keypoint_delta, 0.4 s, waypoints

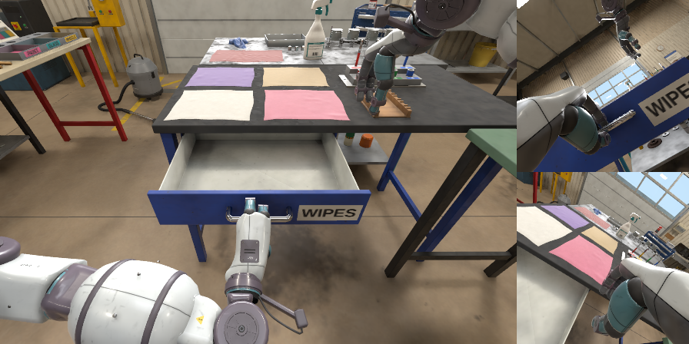R 267 241 556, -1 100 0, 1 0 100, 50, tips 21 23 153, 30 93 155, 6 94 155. L -3 459 368, 1 56 83, 0 83 -56, 7, tips 23 -45 153, 30 -72 154, 6 -73 154. Base. Head 0 40. Camera 1236, 0 64 77, 100 0 0

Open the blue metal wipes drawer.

R500500499500499505500499496t500500500i500499500m500499500 L498499489500494504500505497t502473489i499519492m500509496 B500500500 E499500
